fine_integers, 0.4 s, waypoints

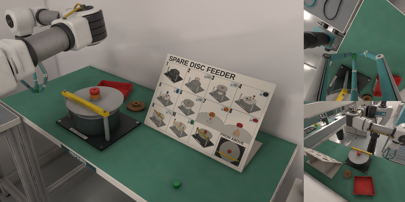R 387 203 111, 0 1 -100, 100 1 0, 14, tips 0 -14 199, 11 6 199, -12 7 199. Base. Camera -65 -774 627, 67 53 -51, 62 -78 0
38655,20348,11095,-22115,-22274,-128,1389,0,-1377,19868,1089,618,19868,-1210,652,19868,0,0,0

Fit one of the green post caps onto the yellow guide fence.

41598,9194,18289,-22124,-22296,13,22,0,-916,19734,560,367,19674,-571,322,19647,-4,7,0
